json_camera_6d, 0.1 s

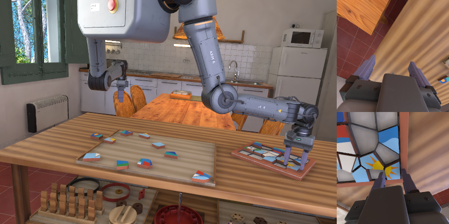R 495 203 934, -7 97 23, 78 20 -59, 47. L -304 -84 1505, -7 97 23, 26 24 -93, 94. Base. Camera 423, 7 -97 -23
{"right": {"position": [0.495, 0.203, 0.934], "rotation": [0.616, -0.139, 0.776, 0.785, 0.199, -0.587], "gripper": 0.047}, "left": {"position": [-0.304, -0.084, 1.505], "rotation": [0.963, 0.005, 0.271, 0.262, 0.240, -0.935], "gripper": 0.094}, "base": [0.000, 0.000, 0.000]}

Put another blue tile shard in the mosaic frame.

{"right": {"position": [0.490, 0.189, 0.933], "rotation": [0.636, -0.133, 0.760, 0.768, 0.202, -0.607], "gripper": 0.068}, "left": {"position": [-0.304, -0.084, 1.505], "rotation": [0.963, 0.005, 0.271, 0.262, 0.240, -0.935], "gripper": 0.094}, "base": [0.000, 0.000, 0.000]}
